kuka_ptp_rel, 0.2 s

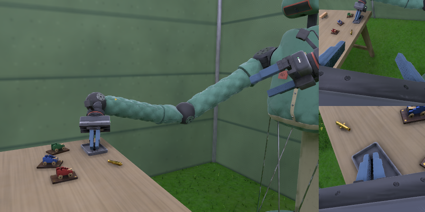R joints 57 8 -29 56 -106 79 -59, 1038 12 23, 12 77 -63, 99 -16 0, 7. L joints 19 36 21 132 86 -92 141, 608 361 255, 54 -71 -46, -84 -40 -37, 110. Torso joints 573. Camera 1100 935 322, -31 -93 -17, -95 32 0

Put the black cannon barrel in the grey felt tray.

R: PTP_REL {A1 -0.14, A2 -0.03, A3 0.20, A4 0.03, A5 0.21, A6 -0.15, A7 -0.19}
R: GRIP(20.3)
